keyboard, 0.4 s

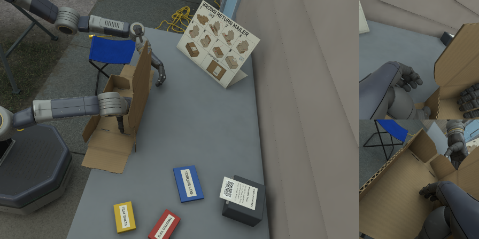R -84 829 646, 15 99 -1, 16 -1 99, 96, tips 16 -12 122, 21 105 124, 4 106 125, -12 107 122, -28 104 103. L -7 794 833, -16 51 -84, -98 0 18, 46, tips 14 -18 124, 21 -78 126, 4 -78 125, -12 -78 122, -28 -81 109. Base. Camera 1663, 12 77 62, 99 -15 0

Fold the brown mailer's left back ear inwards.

R> x8 index 0 2 0 middle 0 1 1 L> a12 r1 s25 k1 e10 z4 thumb 1 2 1
